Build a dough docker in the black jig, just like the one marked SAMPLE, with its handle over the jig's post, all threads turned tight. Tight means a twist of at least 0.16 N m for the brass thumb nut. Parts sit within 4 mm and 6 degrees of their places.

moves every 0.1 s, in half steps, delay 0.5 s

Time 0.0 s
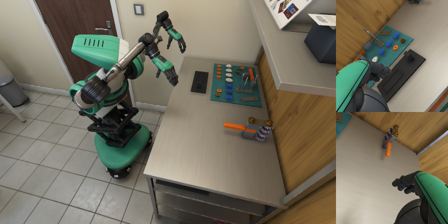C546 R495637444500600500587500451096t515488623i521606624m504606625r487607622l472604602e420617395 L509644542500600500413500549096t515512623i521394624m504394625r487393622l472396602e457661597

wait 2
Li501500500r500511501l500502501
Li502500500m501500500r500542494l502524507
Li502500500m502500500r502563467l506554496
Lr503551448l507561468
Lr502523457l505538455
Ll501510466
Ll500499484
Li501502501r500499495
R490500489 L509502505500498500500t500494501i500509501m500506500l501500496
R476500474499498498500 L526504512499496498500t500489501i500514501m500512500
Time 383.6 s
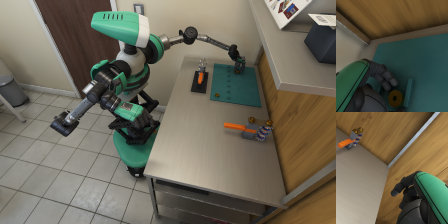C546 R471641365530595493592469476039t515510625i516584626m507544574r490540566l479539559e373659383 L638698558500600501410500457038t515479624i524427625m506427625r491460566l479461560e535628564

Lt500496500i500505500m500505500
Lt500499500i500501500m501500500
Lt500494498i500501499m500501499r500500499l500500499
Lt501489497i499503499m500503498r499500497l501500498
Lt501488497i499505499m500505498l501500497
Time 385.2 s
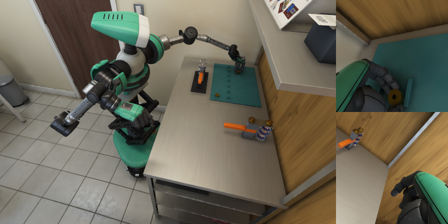C546 R471641365530595493592469476039t515510625i516584626m507544574r490540566l479539559e373659383 L638698558500600501410500457022t515472624i524435625m507435625r490460560l479461554e535628564

R521510498530512503500e500466491 L431416467498502501500
R521512497532510502500e503470492 L428418466r499499499l500499499
R521512498532510502500 L425422465501504502500
R521510498533510500500 L422426462501508502500
R521514497533508500500 L415436461501514502500
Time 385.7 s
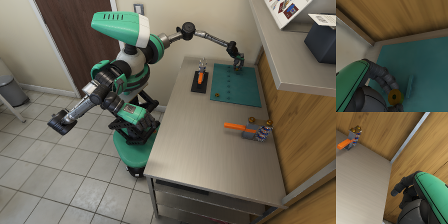C546 R474643365526596506591477465039t515510625i516584626m507544574r490540566l479539559e373652381 L630686554501600501410501457022t515472624i524435625m507435625r490458557l479460552e527620575

R521512497530508499500 L409442459499518503500
R519510498528508498500 L407450459499522503500
R515508499522506496500 L403460456501526502500
R509506500516504497500 L400470455501528502500
R504504500508502498500 L398476454501532502500
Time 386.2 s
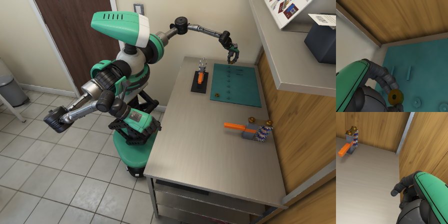C546 R480646366527591532587491452039t515510625i516584626m507544574r490540566l479539559e374646379 L611667545501600500408501461022t515472624i524435625m507435625r490457556l478459551e517619587

L398480454501534502500
L398484454501534502500
L399484456501534502500
L401484457501534502500
L407486459499532503500
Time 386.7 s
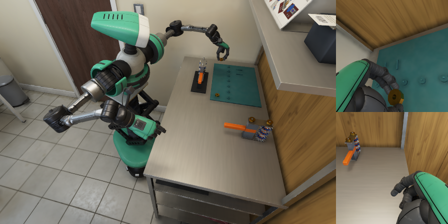C546 R484648366530582548585500447039t515510625i516584626m507544574r490540566l479539559e375645378 L586656533501600500402501481022t515472624i524435625m507435625r490457556l478459551e510630596

L424488466499526503500
L446492475501518502500
L472496487501510502500
hold
hold
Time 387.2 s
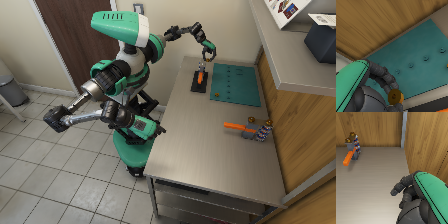C546 R484648366530582549585500447039t515510625i516584626m507544574r490540566l479539559e375645378 L561652521502600500401501511022t515472624i524435625m507435625r490457556l478459551e508638598

hold
L500498500
hold
R500500500 L500500500
R500502500e496492502 L500502500e495492503
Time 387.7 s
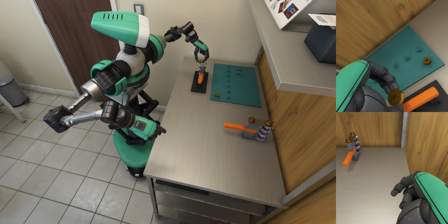C546 R484648366531582549585500447039t515510625i516584626m507544574r490540566l479539559e375645378 L551650517501600500402501522022t515472624i524435625m507435625r490457556l478459551e508638598

Re493482503 Le491486504
Re490472507 Le487480506
Re490466507 Le487478506
R500500500500500500500e488460508 Le486472507
R500504500e488458508 L500504500e486470507
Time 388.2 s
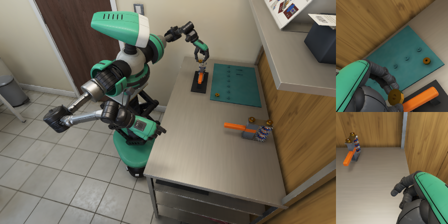C546 R484648366531582549585500447039t515510625i516584626m507544574r490540566l479539559e375644378 L551650516500600500402500522022t515472624i524435625m507435625r490457556l478459551e507637598

Re488456508 Le486468507
Re487456506 Le486466507
R500500500e489460505 L500500500e487470506
Re491462504 Le489470505
Re493466503 L500496500e489472505
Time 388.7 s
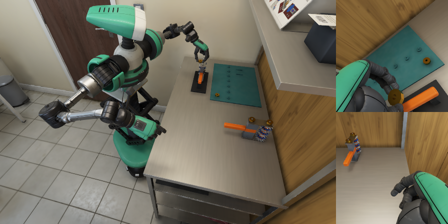C546 R484648366530582549585500447039t515510625i516584626m507544574r490540566l479539559e372635380 L551650517500600500402500522022t515472624i524435625m507435625r490457556l478459551e504631600

R500500500e495474503 L498500501i500504499m499506498l500499500e491478504
Re496482502 Le495486503
L502496499
hold
hold
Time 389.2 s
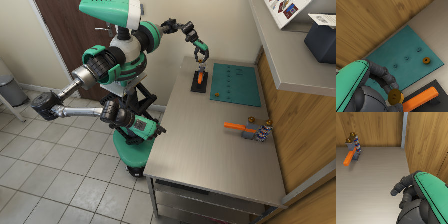C546 R484648366530582549585500447039t515510625i516584626m507544574r490540566l479539559e370625381 L551650516500600500402500522022t515472624i524435625m507435625r490457556l478459551e501622601

hold
hold
hold
B500499504
B500498514
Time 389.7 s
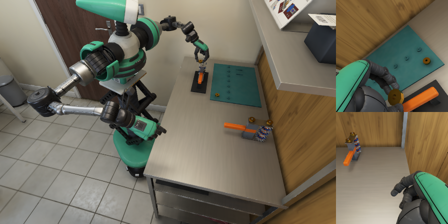C546 R484648366530582549585500447039t515510625i516584626m507544574r490540566l479539559e369622381 L551650516500600500402500522022t516472624i524435625m506435625r490457556l478458551e500620602

B500495529
B501493543
B501491555
B501489565
B501488572
B502487576
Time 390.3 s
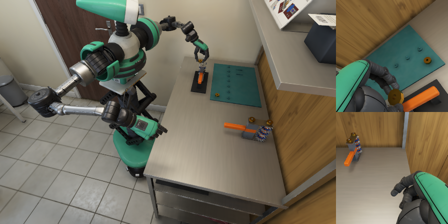C546 R487648367529582549586500449039t515510625i516584626m507544574r490540566l479539559e373622378 L550650519500600500402500519022t516472624i524435625m506435625r490457556l478458551e495620604

B502488576
B502488574
B501489569
B501490561
B501492549
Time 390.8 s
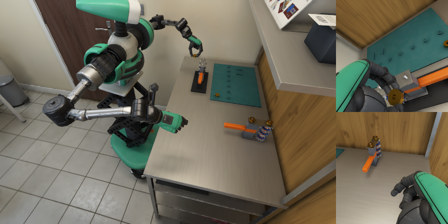C546 R513648379517582555595500470039t515510625i516584626m507544574r490540566l479539559e401622364 L540650541500600500400500497022t516472624i524435625m506435625r490457556l478458551e466620612

B501494536
B500496522
hold
hold
hold
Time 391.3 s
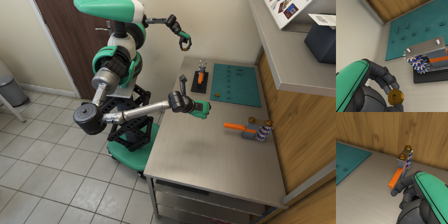C546 R537648399503582557600500494039t515510625i516584626m507544574r490540566l479539559e431622357 L524650563500600500404500473022t516472624i524435625m506435625r490457556l478458551e436620613

hold
hold
hold
Le502512499
Le505524497
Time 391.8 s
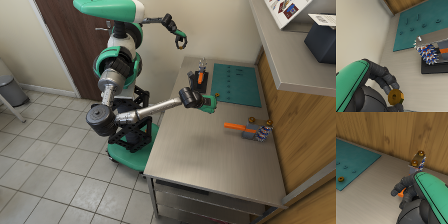C546 R542648404500582557600500499039t515510625i516584626m507544574r490540566l479539559e436622356 L520650567500600500405500468022t516472624i524435625m506435625r490457556l478458551e431620612

Le509532496
Le511540495
Le514552491
Le519562484
Le523570478
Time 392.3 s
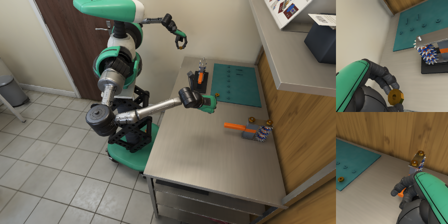C546 R542648404500582557600500499039t515510625i516584626m507544574r490540566l479539559e436622356 L520650567500600501405500467022t516472624i524435625m506435625r490457556l478458551e432623612

Le525574470
Le527576465
Le523558469
hold
hold
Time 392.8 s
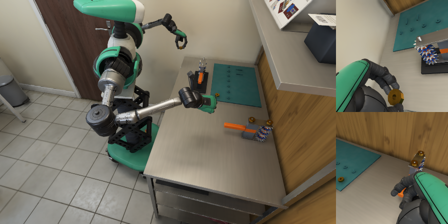C546 R542648404500582557600500499039t515510625i516584626m507544574r490540566l479539559e436622356 L520650567500600500406500467022t516472624i524435625m506435625r490457556l478458551e436637609

L500500500
hold
hold
L507500492500496500500e508488507
L515500481500490500500e520464515
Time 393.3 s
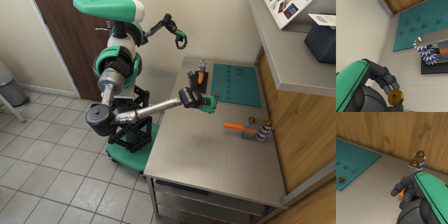C546 R542648404500582557600500499039t515510625i516584626m507544574r490540566l479539559e436622356 L520650567500600501406500467022t516472624i524435625m506435625r490457556l478458551e440649603

L529502468500480500500e549460510
L543506457498472501500e581478488
L554510447498466501500e603498466
L557508439500464500500e609496454
L557508435500464500500e602466459
L555508435500464500500e593428468
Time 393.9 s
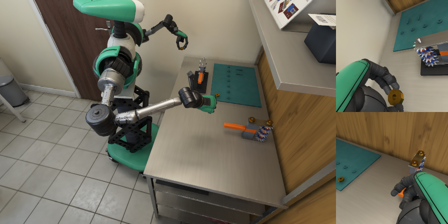C546 R542648404500582557600500499039t515510625i516584626m507544574r490540566l479539559e436622356 L523651564500600501408500460022t516472624i524435625m506435625r490457556l478458551e446643605

L555508440500462500500e586410467
L556508442500462500500e581412456
L555508444500462500500e573426445
L553508445500464500500e566440435
L544508452500470500500e552456437
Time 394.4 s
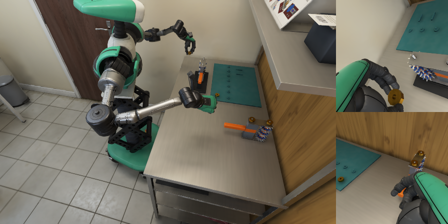C546 R542648404500582557600500499039t515510625i516584626m507544574r490540566l479539559e436622356 L538654549499600500426500433022t516472624i524435625m506435625r490457556l478458551e472636596

L534506464499476498500e535472452
L519502480499486498500e519484471
L507500492
hold
hold
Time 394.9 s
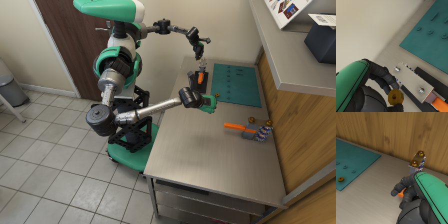C546 R542648404500582557600500499039t515510625i516584626m507544574r490540566l479539559e436622356 L552656535499600501452500412022t516472624i524435625m506435625r490457556l478458551e491618581

L500500500
L511504499e503490496
L521508498e506482490
L520510499e505482491
L512510501e501486497
L504510500e501490497
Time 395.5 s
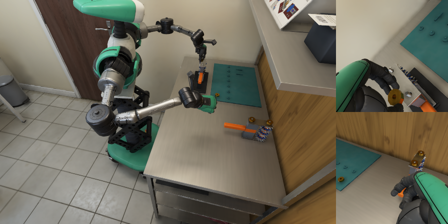C546 R542648404500582557600500499039t515510625i516584626m507544574r490540566l479539559e436622356 L555656533500600500458500409022t516472624i524435625m506435625r490457556l478458551e493616577

L500510500e500492500
L500510500e500492500
L500514500e500494500
L500508500e500496500
hold
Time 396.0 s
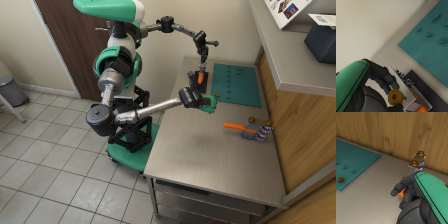C546 R542648404500582557600500499039t515510625i516584626m507544574r490540566l479539559e436622356 L558659533500600500457500410022t516472624i524435625m506435625r490457556l478458551e494612575

hold
hold
hold
L500506500t500488497i499506499m500507497
L500512500t500485496i498508498m500508497
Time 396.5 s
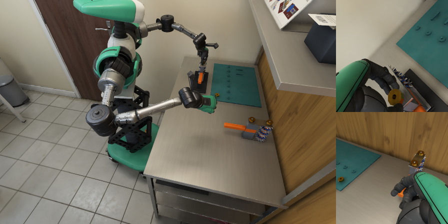C546 R542648404500582557600500499039t515510625i516584626m507544574r490540566l479539559e436623356 L559662533500600500457500410022t516472624i524435625m506435625r490457556l478458551e494611575

L498510501t500484496
L497502499500502500500m500509497
L497500499500522500500
L500502500500546500500
L501502502498576501500e460490559
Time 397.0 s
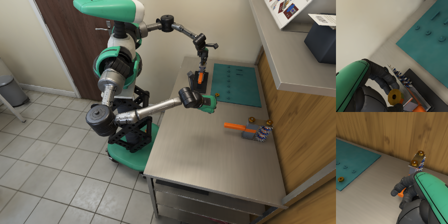C546 R542648404500582557600500499039t515510625i516584626m507544574r490540566l479539559e436623356 L559663533500600500457500410022t515472624i524436625m506435625r490457556l478458551e494611575

L499500503500600500500
L499500503499612498500
L501500502499612498500
L501500502499610498500e442506555
L501500502499608498500
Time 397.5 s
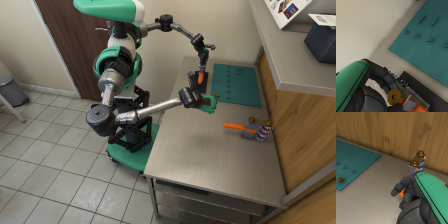C546 R542648404500582557600500499039t515510625i516584626m507544574r490540566l479539559e436622356 L559663533500600500432500427021t515472624i523436625m506436625r490457556l478458551e490611582

L503498501497604499500
L503498501496598497500
L503498501496596497500
L503498501496594497500e514512489
L504498500499596498500
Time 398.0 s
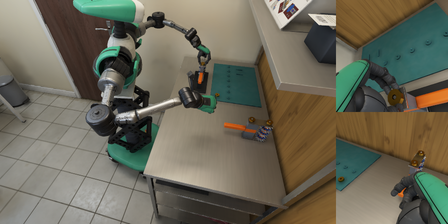C546 R542648404500582557600500499039t515510625i516584626m507544574r490540566l479539559e436623356 L559664533499600501401499516021t516472624i523436625m506436625r490457556l478458551e476612597

L504498498499602498500
L504498498497610499500
L502498499497612499500
L502500499499614498500t499488497i500506499m500506498e573498403
L501500497499614498500t500497499i500502499m500502499
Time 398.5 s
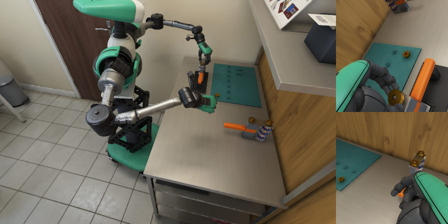C546 R542648404500582557600500499039t515510625i516584626m507544574r490540566l479539559e436622356 L559664533500600501448499586021t516472624i523436625m506436625r490457556l478458551e477615596

L500500496500604500500t500501500i500499500m500499500
L498500496500564500500t500502500i499499500m500499500
Lt499502500i499498500m500498500
L498500501501504502500t499501500i500497500m500497500
Lt499505500i500494500m500494500r500501502l500501501
